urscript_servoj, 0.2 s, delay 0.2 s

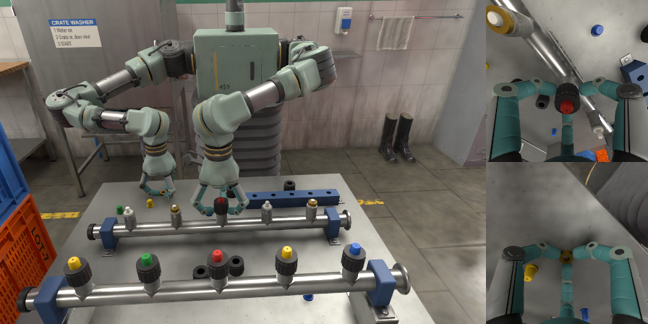R joints 64 57 -84 133 -145 107 123, 346 -244 -1, 0 0 -100, -15 99 0, 21, tips 0 -19 132, 16 9 132, -15 8 132. L joints 97 -2 -108 64 -103 91 -148, 553 -60 90, 0 0 -100, -100 8 0, 37, tips 0 28 131, 23 -12 132, -23 -13 131. Torso joints 327. Base. Camera 1141 -34 549, -87 4 -49, 5 100 -1
servoj([1.1236, 0.9870, -1.4613, 2.3135, -2.5264, 1.8652, 2.1418]) # right
rq_move(218) # right
set_thumb([0.000, -0.019, 0.132]) # right
set_index([0.016, 0.009, 0.132]) # right
set_middle([-0.015, 0.008, 0.132]) # right
servoj([1.6901, -0.0392, -1.8864, 1.1257, -1.7939, 1.5892, -2.5806]) # left
rq_move(188) # left
set_thumb([0.000, 0.028, 0.131]) # left
set_index([0.023, -0.012, 0.132]) # left
set_middle([-0.023, -0.013, 0.131]) # left
set_torso([0.327])
set_base([0.000, 0.000, 0.0000])

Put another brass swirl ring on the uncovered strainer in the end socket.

servoj([1.1195, 0.9877, -1.4628, 2.3100, -2.5277, 1.8608, 2.1407]) # right
rq_move(231) # right
set_thumb([0.000, -0.016, 0.131]) # right
set_index([0.011, 0.006, 0.130]) # right
set_middle([-0.009, 0.006, 0.130]) # right
servoj([1.6716, -0.0378, -1.8518, 1.1189, -1.8409, 1.6241, -1.7406]) # left
rq_move(183) # left
set_thumb([0.000, 0.028, 0.132]) # left
set_index([0.024, -0.014, 0.133]) # left
set_middle([-0.024, -0.013, 0.132]) # left
